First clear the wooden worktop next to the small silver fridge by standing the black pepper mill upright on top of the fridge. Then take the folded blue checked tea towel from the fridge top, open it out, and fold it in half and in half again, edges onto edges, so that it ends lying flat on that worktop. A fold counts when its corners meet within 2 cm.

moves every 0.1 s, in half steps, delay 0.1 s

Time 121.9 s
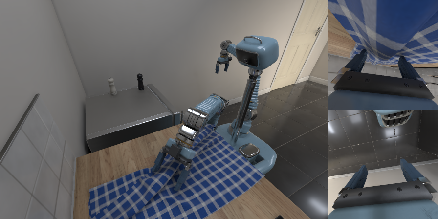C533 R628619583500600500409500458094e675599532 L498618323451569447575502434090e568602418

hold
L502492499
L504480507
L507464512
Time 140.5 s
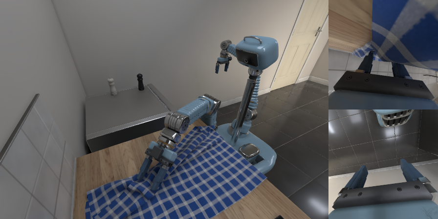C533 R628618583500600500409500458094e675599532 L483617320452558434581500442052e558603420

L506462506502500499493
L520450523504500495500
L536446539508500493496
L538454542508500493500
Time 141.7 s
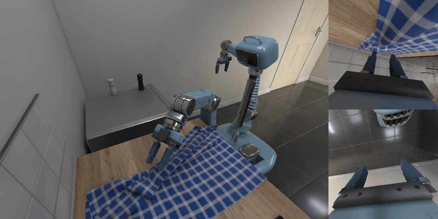C533 R628618583500600500409500458094e675599532 L490605328455564438581500442038e559601424

L512496516505500497500e494496510
L522496534511502491497e496494516
L539494559519504485500e499492522
L548494574526504481500e502490520
L556492585529504478500e502492520
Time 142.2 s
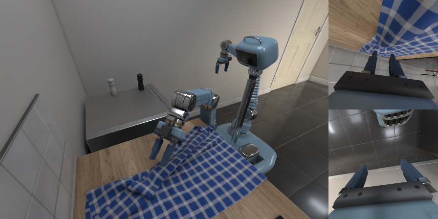C533 R628618583500600500409500458094e675599532 L493605334458570442581500441035e558600427

L554494585529506478500e502494515
L545496569525506483500e502496508
L533496548518504487500
L518498527
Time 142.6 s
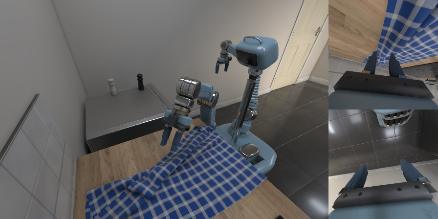C533 R628618583500600500409500458094e675599532 L504604350467584458578500438035e559598430

L509498511505500497500
hold
hold
hold
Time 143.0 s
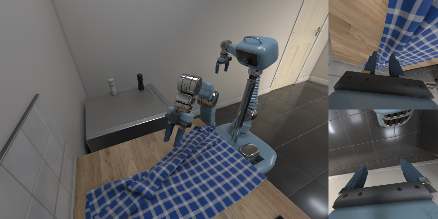C533 R628619583500600500409500458094e675599532 L505604352469586461578500438035e559598430

L507518505502502499497
L515540510503504498495
L521560513504504495500
L521564516503506498500
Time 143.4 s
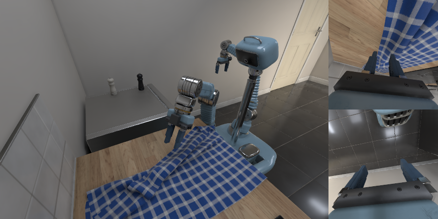C533 R628619583500600500409500458094e675599532 L507609353469587462577500437035e563596435

L514556513503504498500
L507538508502502499500
L501520502
L502506499500500500490
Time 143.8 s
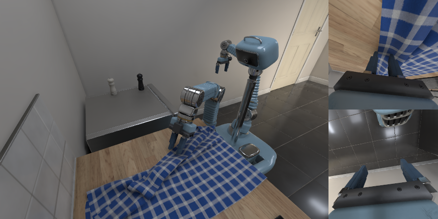C533 R628619583500600500409500458094e675599532 L509618355469588464576500435030e569595438

L504504495
L505504493502500499490
L507504489
L508504491502500499495
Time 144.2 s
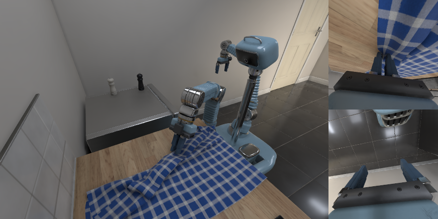C533 R628619583500600500409500458094e675599532 L510619355469588464576500435011e569595437

L512504489500500500495
L510504490
hold
hold
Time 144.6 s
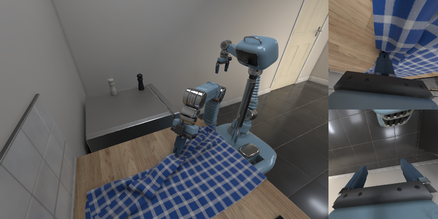C533 R628619583500600500409500458094e675599532 L511619353469588463576499435003e570595437

L502494496497500499500
L501484497493498500500
L501470497487498498500
L499460498483498498500
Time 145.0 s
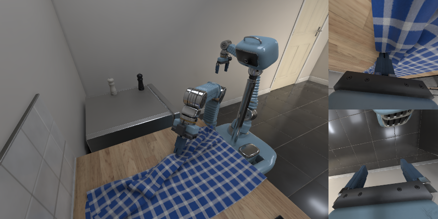C533 R628619583500600500409500458094e675599532 L511618353470587462576498435003e570595438

L499460498483500498500
L499470498487500498500
L500482500
L502492499497498499500
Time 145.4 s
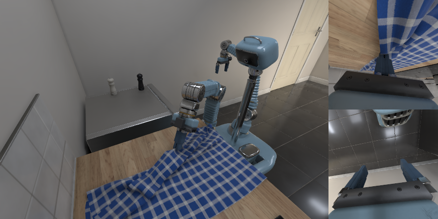C533 R628618583500600500409500458094e675599532 L511611353471583453576490436003e570594440

hold
hold
hold
L504480502495502503500
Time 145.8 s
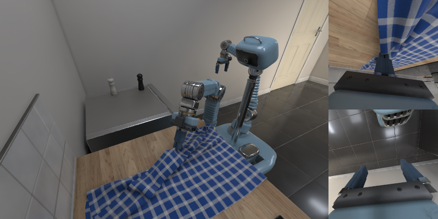C533 R628618583500600500409500458094e675599532 L511611353472583452577489437003e570594440

L505458504487502505500
L508428509476504511500
L505412516470506513500
L506402527469508514500
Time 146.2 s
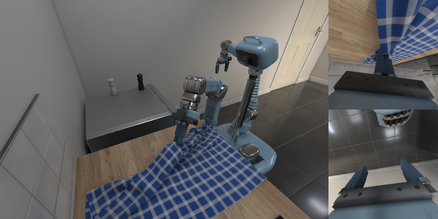C533 R628618583500600500409500458094e675599532 L512602354467576444576486437003e573594442

L500402537468512512500
L493414552473516509500
L485432566478518506500
L477466580489520502500
